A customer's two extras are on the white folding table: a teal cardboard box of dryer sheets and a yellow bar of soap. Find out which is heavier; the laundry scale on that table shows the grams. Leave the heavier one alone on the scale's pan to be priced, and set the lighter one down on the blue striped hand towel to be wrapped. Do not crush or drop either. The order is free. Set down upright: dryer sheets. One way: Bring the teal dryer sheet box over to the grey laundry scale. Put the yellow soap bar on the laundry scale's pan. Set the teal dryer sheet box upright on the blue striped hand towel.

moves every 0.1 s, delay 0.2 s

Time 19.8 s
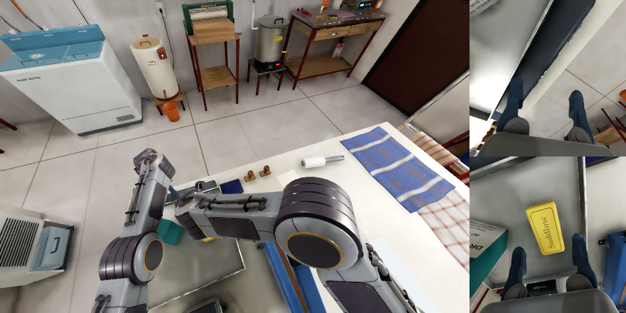C557 R473640278500600500595500532072e523552261 L433648313500600500438500579072e450591252

R516442505 L500446498500520500500
R531447509 L500443495500520500500
R547460514 L501446484499520500500
R558474518 L502453472499520500500
R564484520 L502468457499520500500e475437472
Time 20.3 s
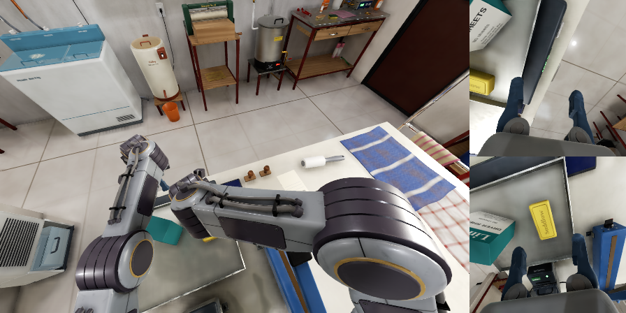C557 R477621279500600500595500532072e531542256 L433630312500600500460500592072e450578251

R567490521 L503480446499520500500e455436460
R568492521 L506488440499522501500e444444451
R569493521 L508491438500523501500
R569493521 L508495439500522500500
R566494520 L507497441500522500500
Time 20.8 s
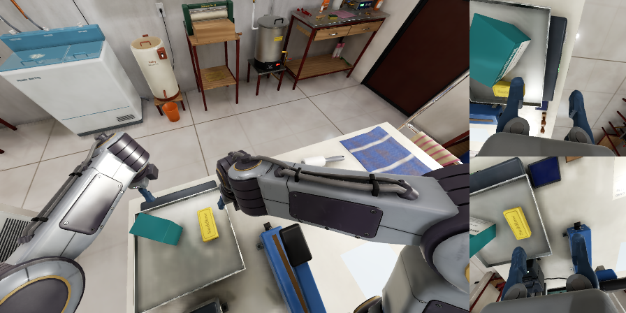C557 R499613286500600500595500532072e551534255 L433619299500600500483500598072e438555239

R556495516 L505499450500521500500
R544496512 L503500460499520500500
R529498508 L502500474499514500500
R516499505 L501500485
hold
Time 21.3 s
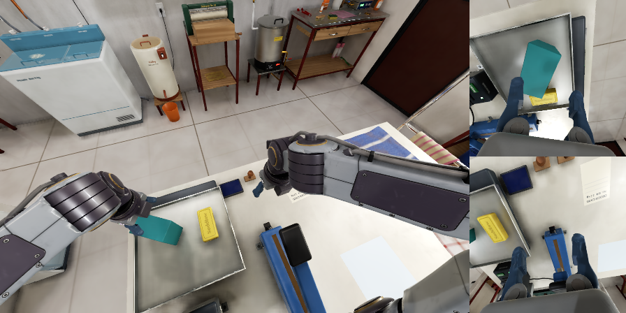C557 R524611294499600500595501532072e566532252 L436617277499600501513499599072e422546221

hold
hold
hold
L500508499500501499500
L499515497
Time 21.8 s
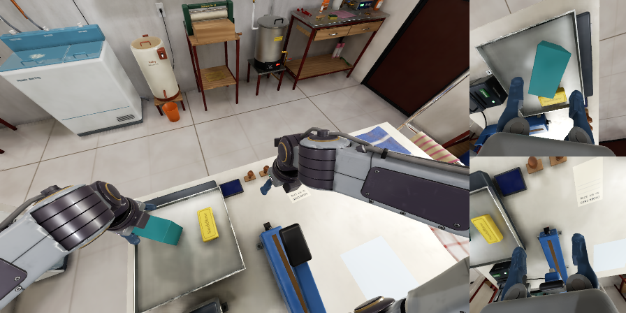C557 R529610295500600500595500532072e568531251 L436617272499600500522500597072e420546219

L499524497500501499500
L499528497500501499500
L500528498
L500524499
L500516499
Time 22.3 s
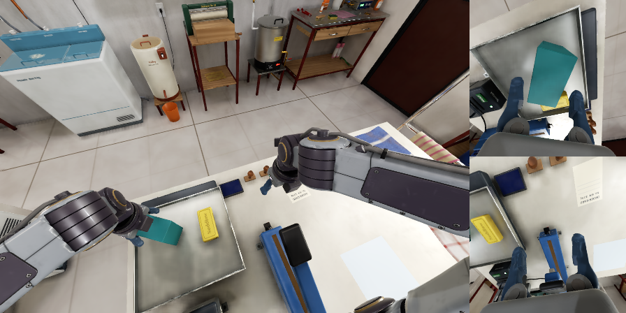C557 R529610296500600500595500532072e568531251 L436625271500600500524500597072e418548220

hold
hold
L500501500500500500486
hold
hold
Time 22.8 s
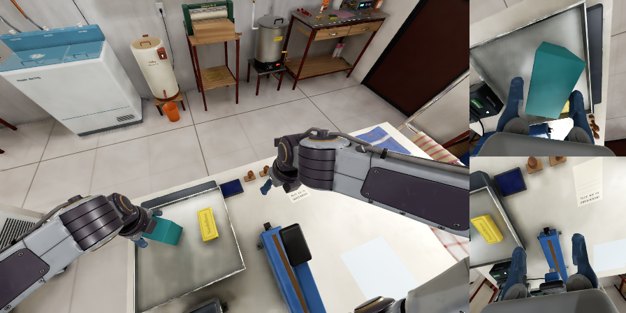C557 R529610296500600500595500532072e568531251 L436630270501600500524500597072e416551221

hold
L500500500500500500495
hold
hold
L500490500500502500507
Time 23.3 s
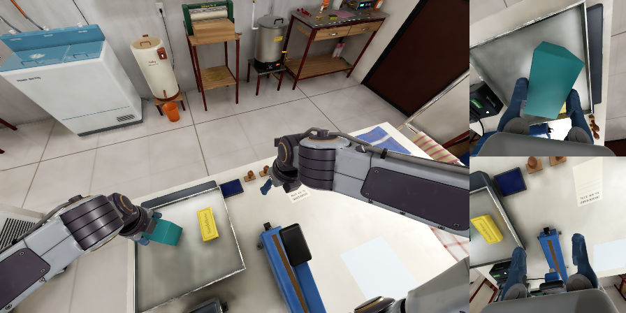C557 R529610296500600500595500532072e568531252 L436630270501600500524500597059e416551221

L502481500500505500500
L514472502500512500500
L528470504500518500500
L544473506500522500500
L554479508500524500500
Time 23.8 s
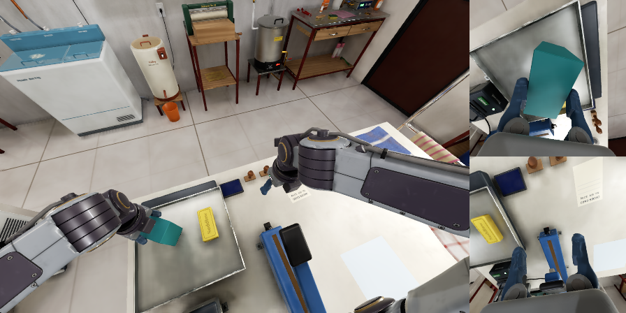C557 R529610295500600500595500532072e568531252 L438624271501600500531500595059e418549220

L557484508500525500500
L554487507500526500500
L545490506501526500500
L534493504500524500500
L521496503500517500500
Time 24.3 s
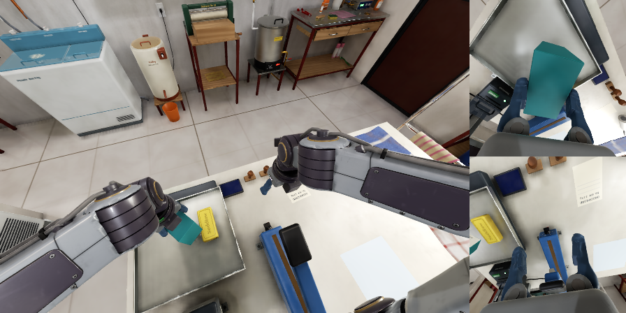C557 R529610296500600500595500532072e568531251 L458616274500600500561500579059e430543224

L510498501500510500500
hold
L501499500
hold
hold
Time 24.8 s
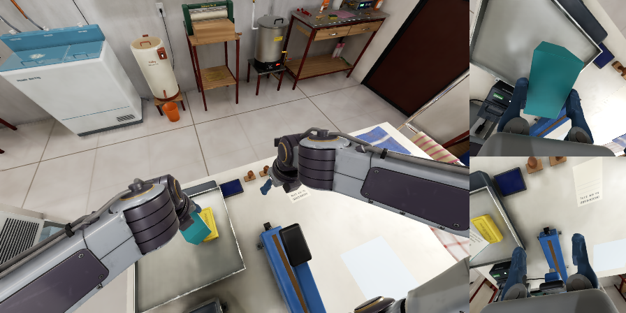C557 R529610295500600500595500532072e568531252 L465615274500600500575500566059e437542226

B500498500
B500495500
B500490500
B500484500
B500479501
B500474501
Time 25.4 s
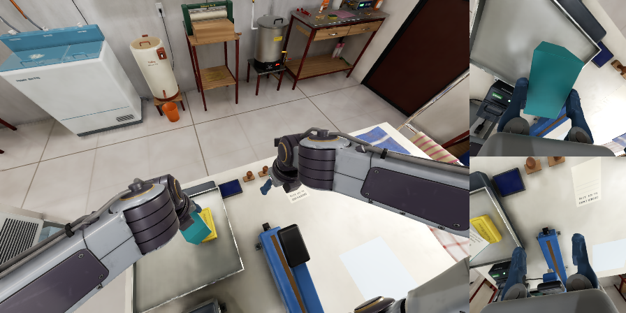C557 R529610295500600500595500532072e568531252 L465615274500600500575500566059e437542226

B500469500
B499463500
B499459501
B500455501
B500451501
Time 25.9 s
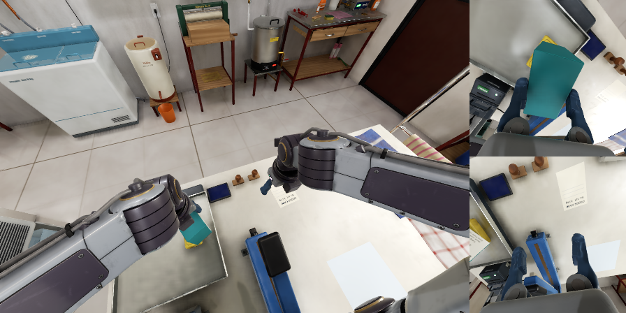C557 R529610295500600500595500532072e568531251 L465615274500600500575500566059e437542226

R501500501 B500447501
B500443501
B499440501
B499437501
B500435501
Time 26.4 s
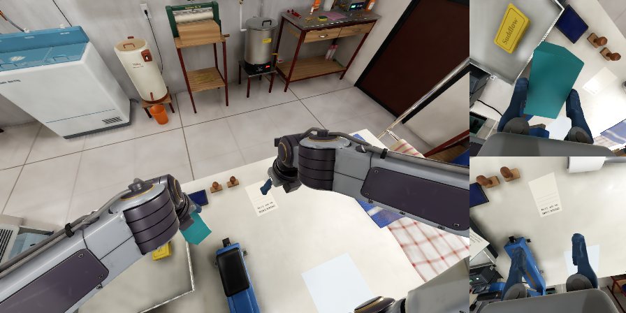C557 R530610296500600500595500532072e568531252 L465615274500600500575500566059e437541226

B500432501
B500430501
B499429502
B499428502
B499427501
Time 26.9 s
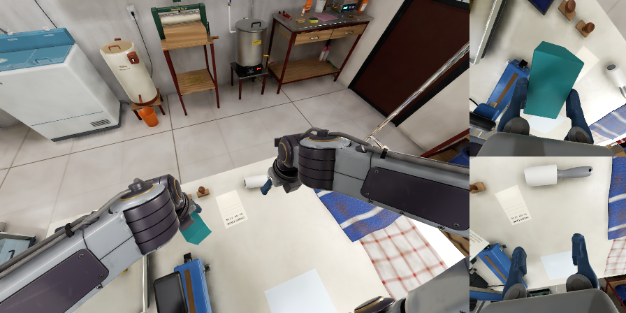C557 R530610296500600500595500532072e568531252 L465615274500600500575500566059e437542226

B500426501
B500426501
B500427501
B499428501
B499430502
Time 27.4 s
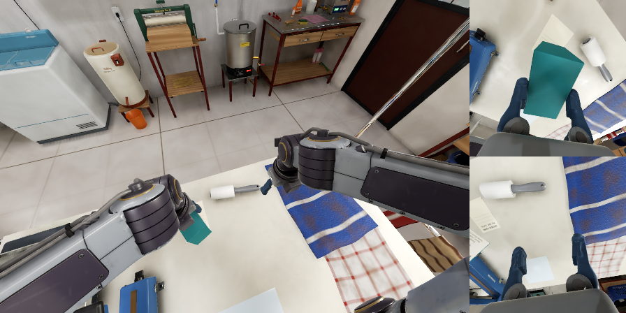C557 R530610296500600500595500532072e568531251 L465615274500600500575500566059e437542226

B500431502
B500433501
B500435501
B499438501
B499441501
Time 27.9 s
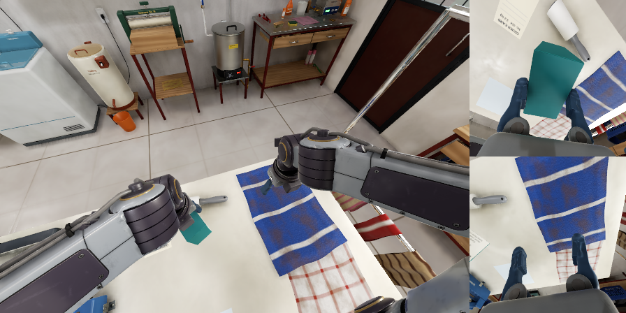C557 R530610296500600500595500532072e571531253 L465615274500600500575500566059e440541227

B500445501
B500449501
B500452501
B500456501
B500461501
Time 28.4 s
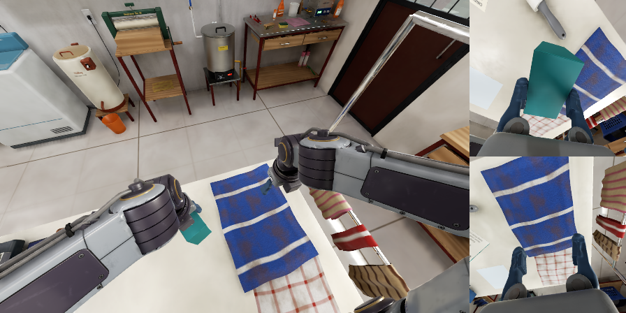C557 R530610296500600500595500532072e570531252 L465615274500600500575500566059e439542227

B499466500
B499471500
B500476500
B500481501
B500486501
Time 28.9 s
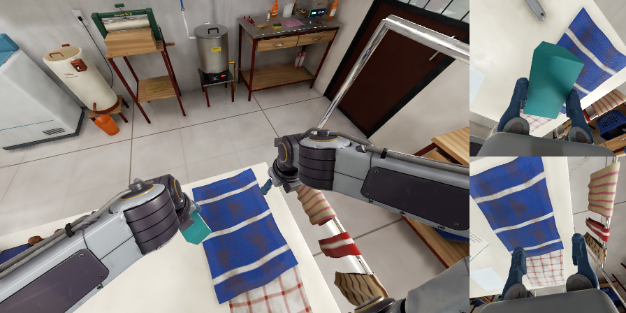C557 R530610296500600500595500532072e569531252 L465615274500600500575500566059e438542226

B500491500
hold
hold
hold
hold
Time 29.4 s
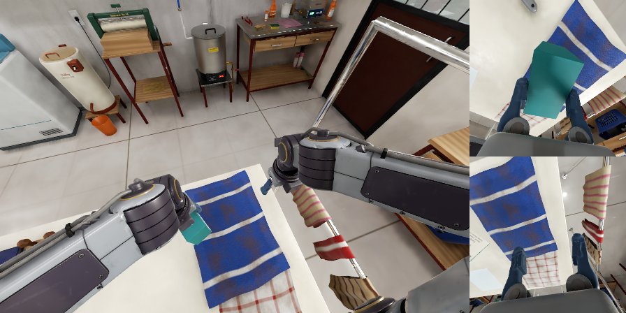C557 R530610296500600500595500532072e568531252 L465615274500600500575500566059e437542226

hold
L510506501500506500500
L521513503500512500500
L536523505500517500500
L546531507500519500500
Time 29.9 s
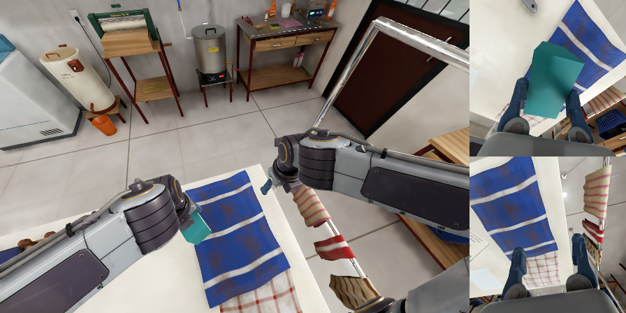C557 R530610296500600500595500532072e568531252 L466615275500600500576500565059e437542226

L551539508500520500500
L550545507500519499500
L537547505500517499500
L523545502501513499500
L510536501501508499500
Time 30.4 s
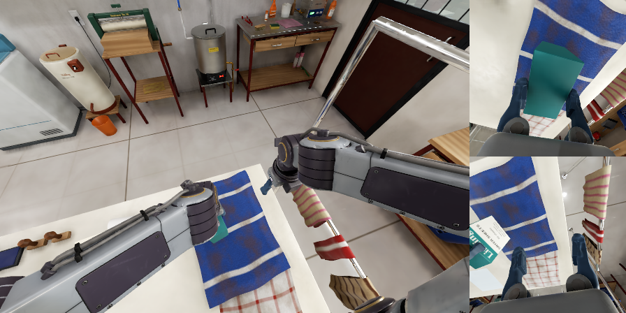C557 R530610296500600500595500532072e568531252 L483628277499600500590501545059e449547235

L504526500500504500513
L501515500500502500500
hold
L500503500
hold
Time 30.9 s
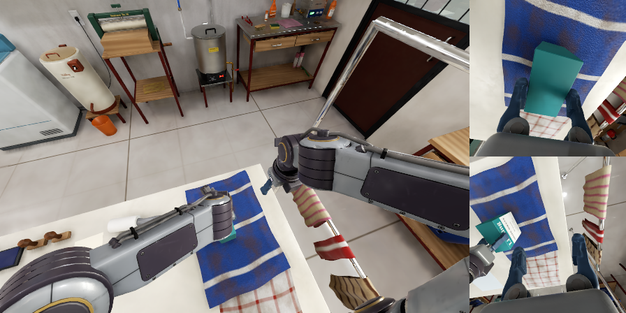C557 R530610296500600500595500532072e568531252 L488642278500600500594500534063e453555241

hold
hold
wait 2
L500490500
L500479500
L500464500
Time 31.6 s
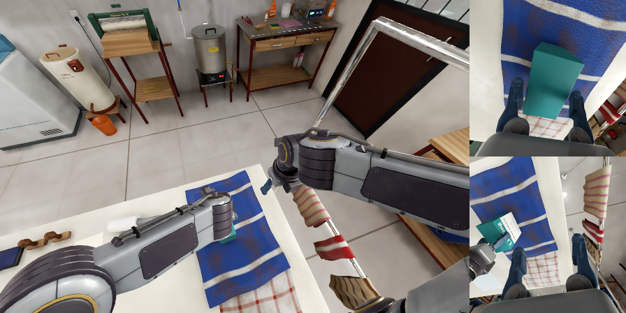C557 R530610296500600500595500532072e568531252 L488643278500600500594500533072e453555242

L500453500
L500446500
L500443500
L500448500
L501456500
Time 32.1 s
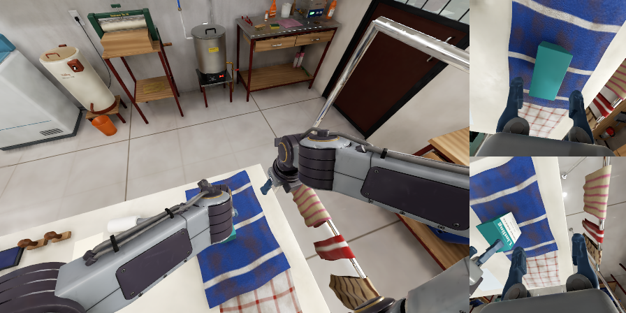C557 R530610296500600500595500532072e568531252 L488631278500600500594500533072e453548236

L500471500
hold
L500494500
hold
hold
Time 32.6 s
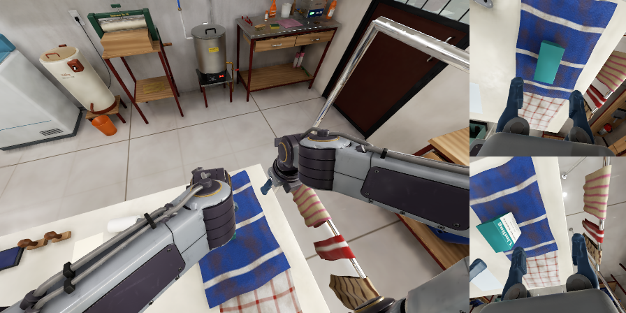C557 R530610296500600500595500532072e568531252 L488613278500600500594500533072e455541230

hold
hold
hold
hold
hold
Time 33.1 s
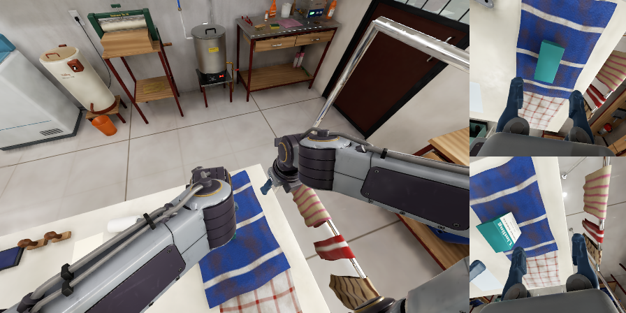C557 R530610296500600500595500532072e568531252 L488613278500600500594500533072e455541230

hold
hold
hold
hold
hold
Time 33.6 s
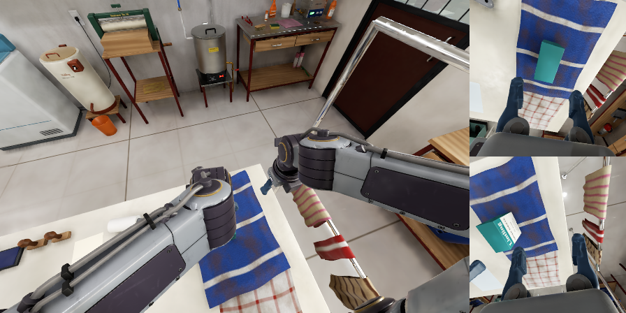C557 R530610296500600500595500532072e568531252 L488613278500600500594500533072e455541230

done
